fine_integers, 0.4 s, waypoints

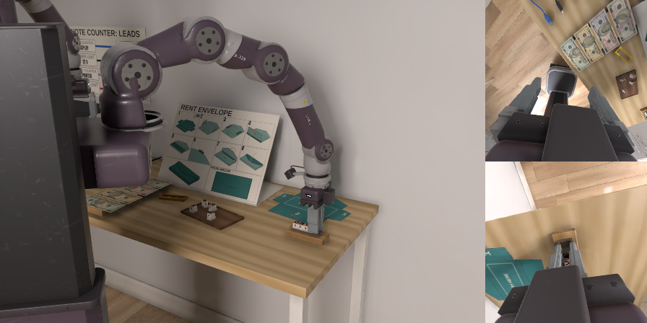R 196 -631 39, 0 -1 -100, -73 68 -1, 16. L 488 9 290, 0 0 -100, 0 -100 0, 94. Base. Camera -897 -263 614, 94 -15 -32, -16 -99 -1
19608,-63077,3933,12578,-28738,149,1593,48753,945,29020,-31398,1,34,9400,0,0,0

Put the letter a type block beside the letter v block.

19598,-63084,3801,12575,-28740,167,2593,48748,937,29023,-31410,1,33,9400,1,-1,-1
